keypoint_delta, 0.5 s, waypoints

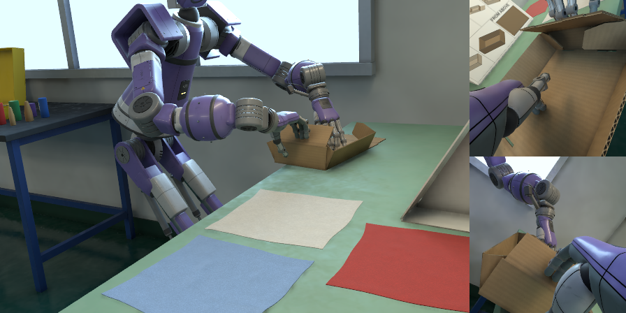R 132 357 1389, 33 87 36, 59 -49 64, 59, tips 15 10 124, 21 84 125, 4 83 125, -13 84 122. L 249 407 1565, -1 100 7, -29 -7 95, 0, tips 55 -104 74, 19 -105 124, 4 -107 125, -15 -130 113. Base. Camera 1228, -2 27 96, 100 8 0

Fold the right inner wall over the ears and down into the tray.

R501502500496502496502498502t500498500i500500501m500502500r500502500 L501511499495498510494500511t500500500i500499500m500505501r500500500 B500500500
